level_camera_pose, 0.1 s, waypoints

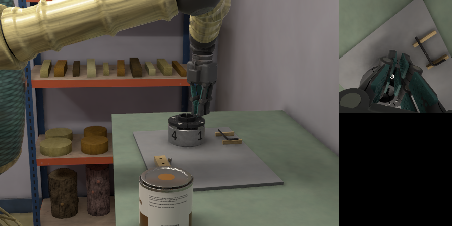R 103 420 1459, 0 100 0, 76 0 -65, 9. Base. Camera 517, 0 29 96, 100 -2 0
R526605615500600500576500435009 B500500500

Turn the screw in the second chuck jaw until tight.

R527605612500600500529500404007 B501500500
